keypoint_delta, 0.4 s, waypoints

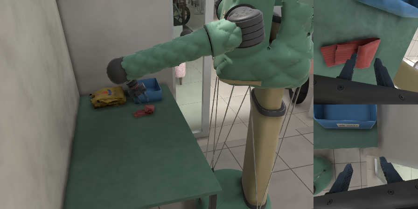R 96 700 1812, -37 92 11, -34 -24 91, 60. L -144 843 1498, 38 92 7, 91 -39 15, 39. Base. Camera 923, -3 50 86, 100 7 0

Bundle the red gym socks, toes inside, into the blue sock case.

R500500500 L576479507431537479408498488 B500500500
